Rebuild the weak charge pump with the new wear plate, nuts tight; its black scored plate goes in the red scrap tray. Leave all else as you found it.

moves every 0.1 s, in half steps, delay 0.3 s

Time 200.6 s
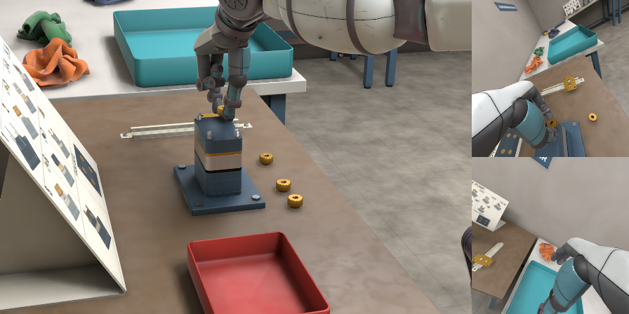C524 R517538702500600500401500488119t521486652i530630654m506630655e634481778 L498616562501600500565499424007t520462653i524423654m509445579e597552465

L502498499500420503500
L500498500500416503500
L500498500500410503500
L502498499498406501500e462546552
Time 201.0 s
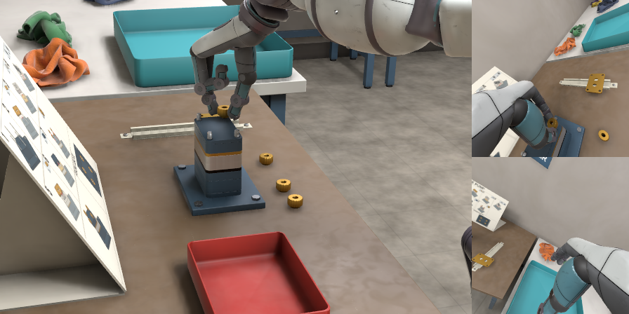C524 R517538702500600500401500488119t521486652i530630654m506630655e634481778 L499616562501600500595499468007t520462653i524423654m509445579e599556466

L501498502497404500500
L501498502497404500500
L501498502496414501500t502492498i501507498e446540574
L501498502496430501500t501500500i500499500
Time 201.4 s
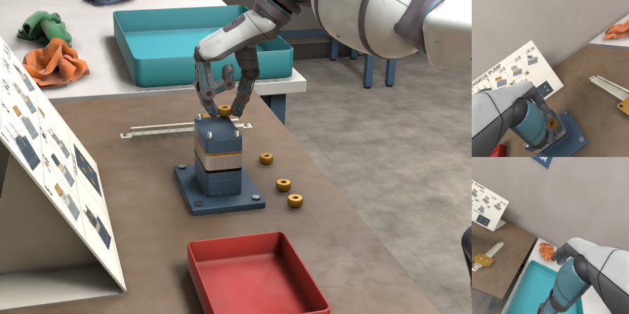C524 R517538702500600500401500488119t521486652i530630654m506630655e634481777 L499616562500600502595499532007t520462653i524424654m509445579e593566475

L501498502497452500500t501500500
L501498502497476500500t501500500i500499500
Lt501500500i500499500
Lt501501500
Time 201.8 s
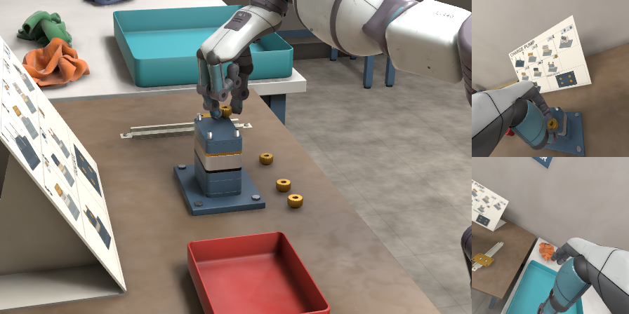C524 R517539702500600500401500488119t521486652i530630654m506630655e634481777 L500616562499600501568499573010t520464653i524422654m509445579e586573487

Lt501503500i499497500
hold
hold
L497500500499524498500i500499500m500501506
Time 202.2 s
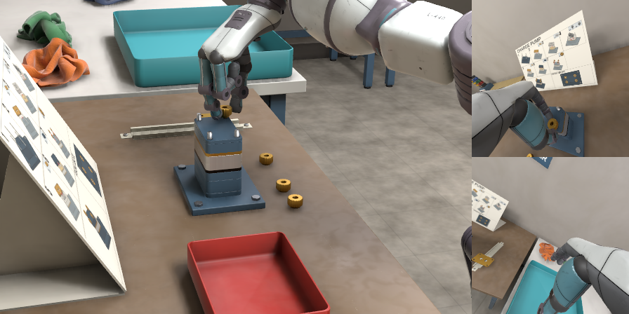C524 R517538702500600500401500488119t521486652i530630654m506630655e634481777 L500616562499600500566500575012t520465653i524421654m509445579e585574489

L497500500499552498500i500498500m500502509e525470450
L498500497500578500500t501500500m500501510
L498500497503596500500
L499498498503604500500m500499504e559448419
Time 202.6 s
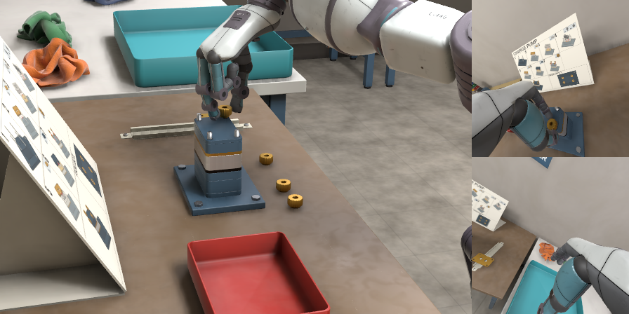C524 R517539702500600500401500488119t521486652i530630654m506630655e634481778 L499616562500600499573500568015t520467653i523418655m509446582e585573488

L500498500503604500500
L498498501503596500500m500499502
L496500501504590499500e525454460
L496498501504582499500m500500501
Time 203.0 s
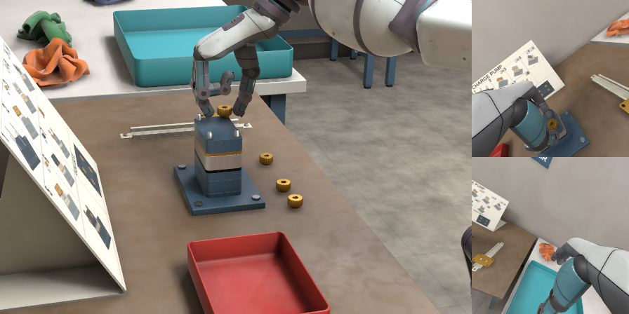C524 R517538701500600500401500488119t521486652i530630654m506630655e634481778 L499616562500600498600500508015t521467653i523417655m509446591e594564473

L497496500506576501500e498450481
L498500501504572499500
L497498500504570499500
L500498503503570498500
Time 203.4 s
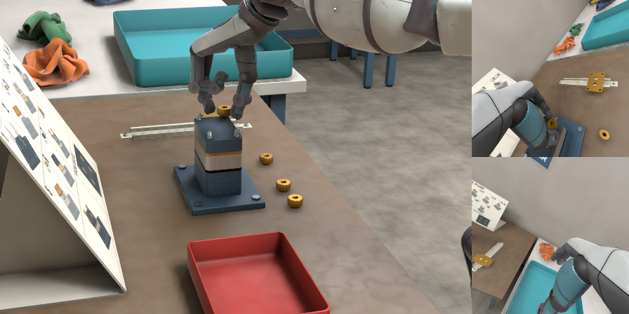C524 R517539702500600500401500488119t521486652i530630654m506630655e634481778 L499616562500600498582499443016t521467653i523417655m509446592e598552465

L500498503502570499500
L498500504502574499500
L500500503500580497500
L501500504500588497500t500498500i500501500
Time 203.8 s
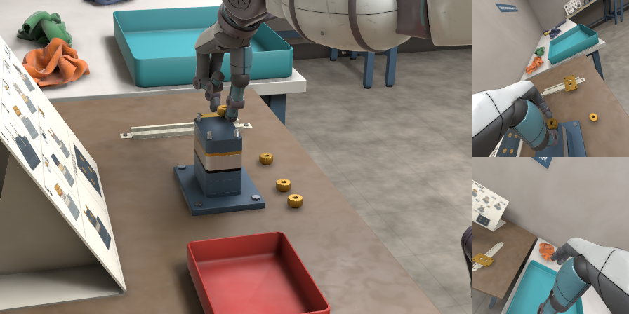C524 R517538702500600500401500488119t521486652i530630654m506630655e634481777 L498616562499600499545500411016t521467653i523417655m509446592e594550467

L501498504500596497500t500495500i500504500
L501500504500598497500
L501498504499586498500t500496500i500504500
L501498504498566497500t500501500i501504500
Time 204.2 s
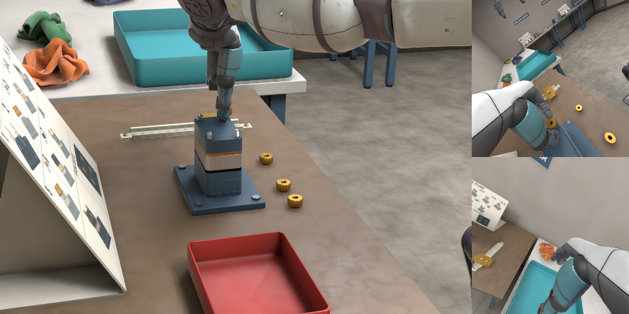C524 R517538702500600500401500488119t521486652i530630654m506630655e634481777 L499616563499600500485500401013t521465653i523418655m509446592e584553477

L502500503498536497500i501504500
L501500502498510497500t500494499i500503499
L499500498499482498500t501486497i501507498m500500497e509494488
L499500498500458500500t502481495i502513496m500501496
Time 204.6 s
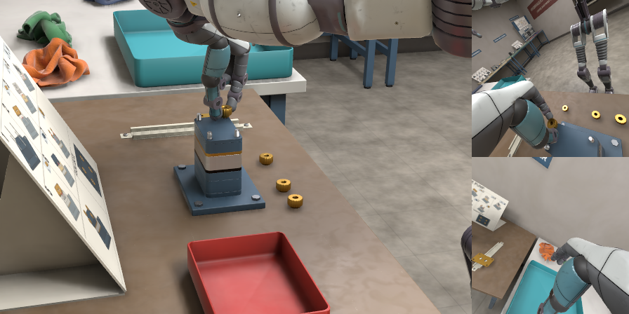C524 R517539702500600500401500488119t521486652i530630654m506630655e634481777 L499616563500600501443501418011t522465654i524422655m509446592e575553486

L499500498500434500500t502482495i502513496m500500496
L499500498500416500500t502482495i502515495m500500496
L499498498501406502500m500500496e569498429
L500498497502406503500m500500496
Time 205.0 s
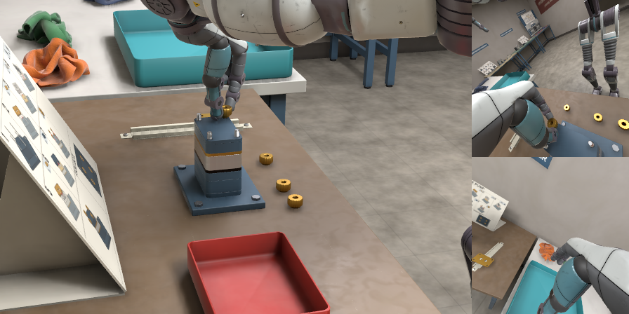C524 R517538702500600500401500488119t521486652i530630654m506630655e634481778 L498616563500600500458500409007t521462653i524423655m509446589e576552485

L500498497502412503500
L499498498502420503500m500500496
L499498498502426503500
L502498499502428503500t504483495i502514496m500500496
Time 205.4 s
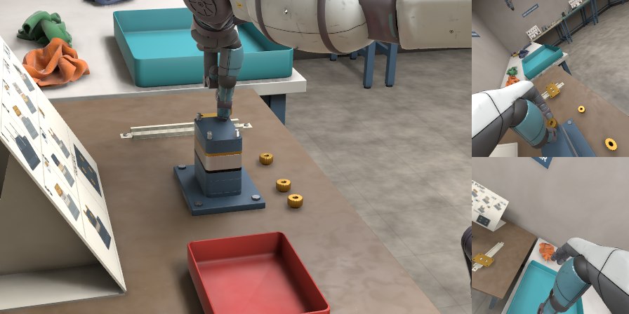C524 R517539702500600499401500488119t521486652i530630654m506630655e634482778 L498616563501600499522499402007t520462653i524423654m509446584e588552472

L502498499501428502500
L502500499501428502500m500499498
L500500500500428503500
L500498500498426501500
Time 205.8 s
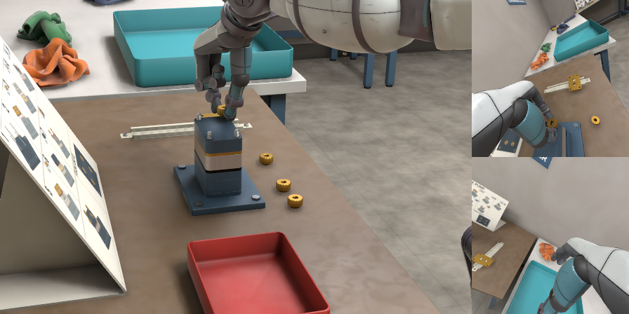C524 R517538702500600500401500488119t521486652i530630654m506630655e634481778 L498616562501600500573499431007t520462653i524423654m509446580e598551464

L500498500498418501500
L500498500498412501500
L502498499498408501500
L501498502498406501500
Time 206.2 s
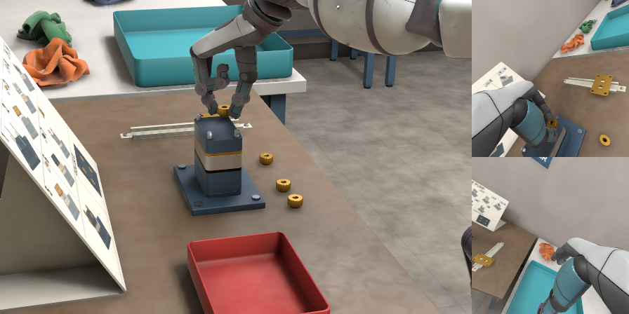C524 R517538702500600500401500488119t521486652i530630654m506630655e634481777 L499616562501600501598499479007t521462653i524423654m509445579e599557467

L501498502496404501500e445544573
L501500502494410499500t503488497i501509497
L501498502496426498500t501497499i500502499
L501502502496446498500t501500500i500499500e464524555
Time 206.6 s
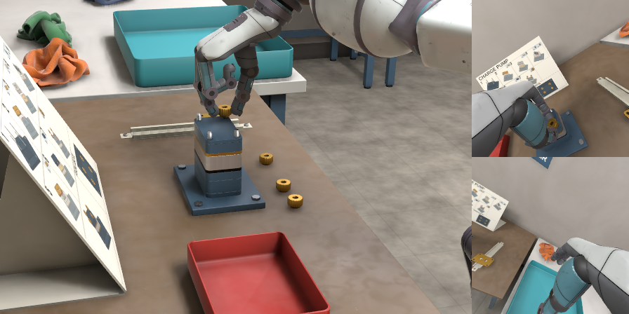C524 R517538702500600500401500488119t521486652i530630654m506630655e634481777 L499616562500600502594500535008t520462653i524424654m509445579e594565474

L500502500496470498500t500501500
Li500499500
Lt501500500i500499500
Lt500503500i499496500
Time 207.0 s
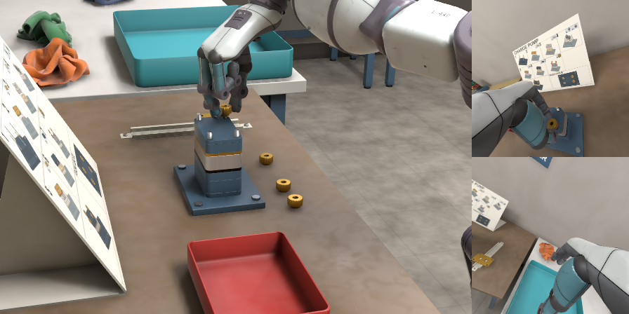C524 R517538702500600500401500488119t521486652i530630654m506630655e634481777 L499615562499600501567500574010t521464653i523422654m509445579e586572487

Lt500503500
Li500498500
L500500500500508500500t501501500i500499500m500501506
L500500500500530500500t501500500i500499500m500500507
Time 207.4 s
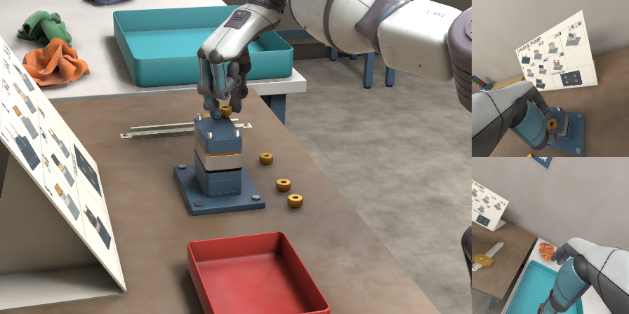C524 R517538702500600500401500488119t521486652i530630654m506630655e634481777 L499615562499600500566500576014t521467653i523420654m509445579e585573489

L499500498500556500500m500499509
L499498498500580500500i500499500m500499505e543458428
L499498498502596499500
L497498500502604499500t500499500m499500503e554446423
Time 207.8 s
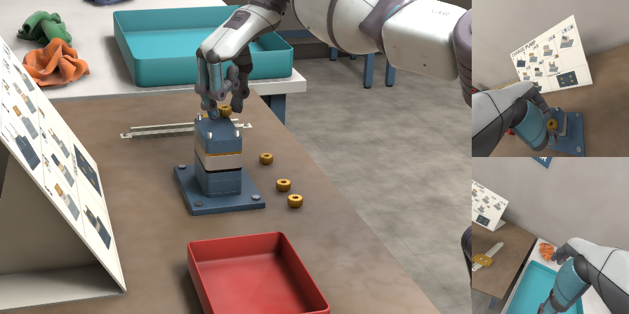C524 R517539702500600500401500488119t521486652i530630654m506630655e634481778 L499616562500600499579500561016t521468653i523418655m509445586e587570484

L497500500503604500500
L497496500504596502500
L498498501506588501500m500500502
L497496502504580499500e507456477
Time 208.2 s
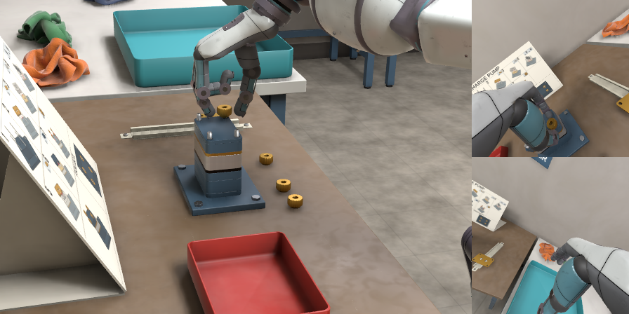C524 R517538702500600500401500488119t521486652i530630654m506630655e634481778 L499616562501600498600499504016t521468653i523417655m508445590e594563473

L497498500504574499500m500501502e492448483
L496498501504572499500
L497500500503570498500
L498498501502570499500
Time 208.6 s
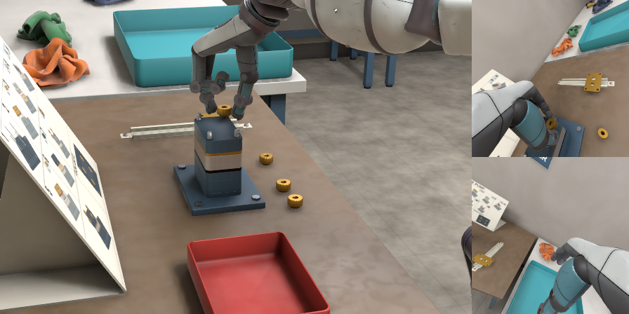C524 R517538702500600500401500488119t521486652i530630654m506630655e634481778 L499616563500600499581499441016t521467653i523417655m508445592e598551464

L500498503502570499500
L500500503502574499500
L500498503500582497500
L501500504500590497500t500497500i500502500
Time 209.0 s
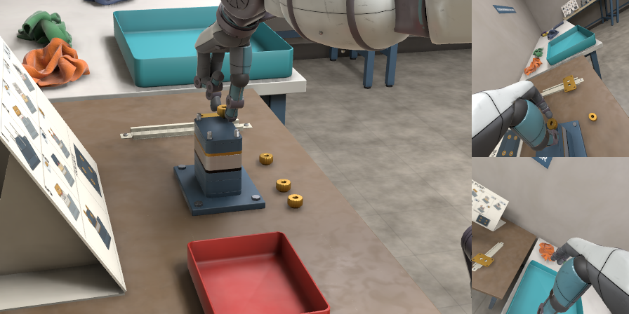C524 R517538702500600500401500488119t521486652i530630654m506630655e634481777 L499616563499600499542500409015t521467653i523417655m508446593e594549467

L499500506500596497500t500494500i500504500
L499500506500596497500
L501498504499584498500t500498500i500504500
L501498504498562497500t500500499i500504500
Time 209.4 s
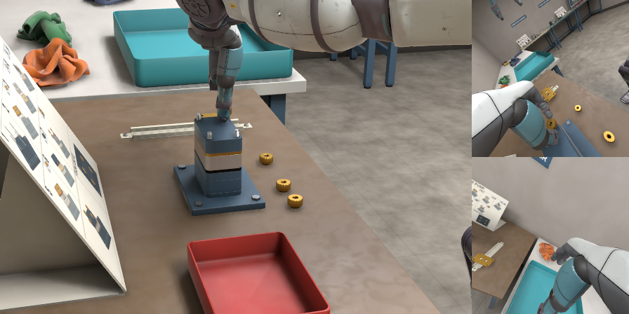C524 R517538702500600500401500488119t521486652i530630654m506630655e634481777 L499616563499600500482500402012t521464653i523418655m508446593e583552477

L501498502498532497500i500504500
L501498502498504497500t500493498i500503499m500500499
L500500500499476498500t501486497i501508497m500500496e512496483
L499500498500452500500t502480495i502513495
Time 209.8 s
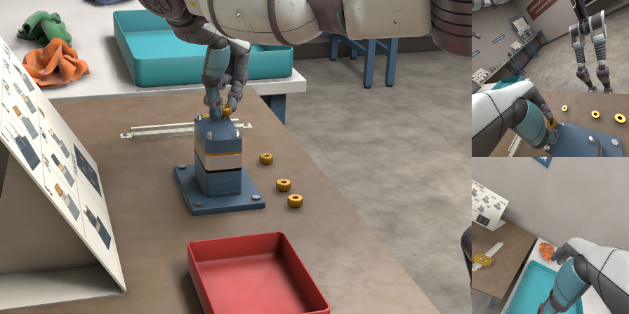C524 R517539702500600500401500488119t521486652i530630654m506630655e634481777 L499616563500600501442501418010t521465653i523422655m508446593e575552486

L499498498500430500500i502513496m500500496
L500498497500414500500m500500496e565502434
L500498497501406502500i502514496m500500496
L500498497502408503500m500500496
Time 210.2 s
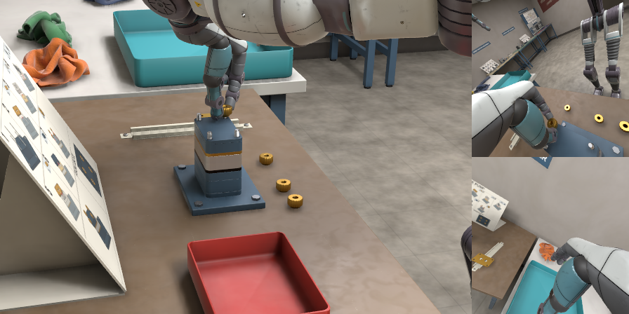C524 R517539702500600500401500488119t521486652i530630654m506630655e634481777 L498616563501600499468500405007t521462653i524423654m508446589e579553481

L502498499502414503500t503484496m500500496e558488447
L500498500502420503500
L500498500502426503500m500500496e541498468
L502500499502428503500
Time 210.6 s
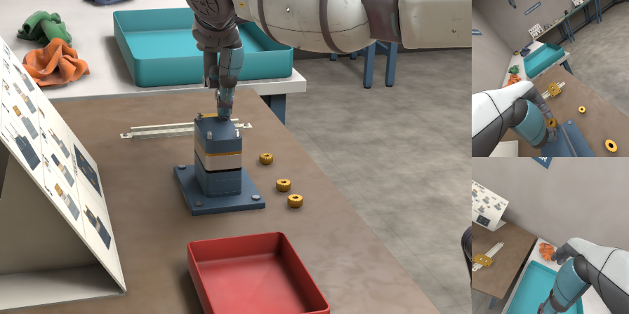C524 R517538702500600500401500488119t521486652i530630654m506630655e634481778 L498616562501600499531499405007t521461653i523422654m508445584e591551469

L502500499501428502500
L500498500500428503500m500499498
L502498499500428503500
L502498499500424503500
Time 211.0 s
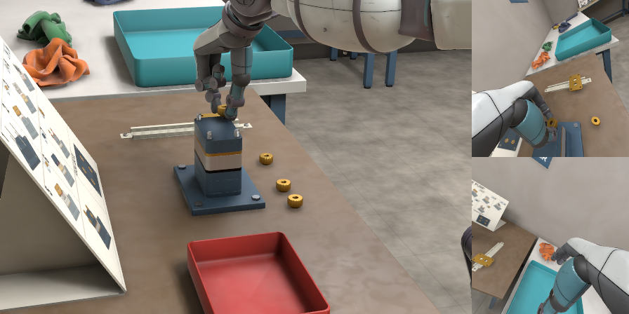C524 R517539702500600500401500488119t521486652i530630654m506630655e634482778 L499616562501600500570499429007t521462653i523423654m509445580e597551465

L502498499500416503500
L500500500500410503500
L501500502498406501500e464544551
L501498502498406501500
